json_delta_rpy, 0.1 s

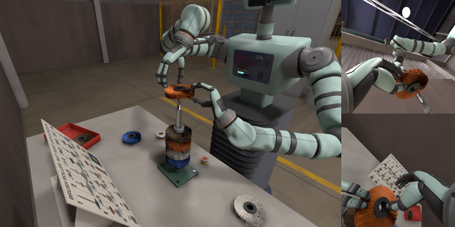R 568 -5 403, 0 0 -100, 100 -2 0, 46, tips 12 10 104, 20 69 105, 5 69 105. L 521 42 368, 36 -93 0, 0 0 -100, 17, tips 13 -24 104, 20 -53 105, 6 -54 105. Base. Camera 922 432 585, -55 -69 -46, -78 62 0

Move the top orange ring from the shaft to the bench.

{"right": {"position": {"x": 0.1, "y": 0.3, "z": -4.6}}, "left": {"grip": 0.03}}
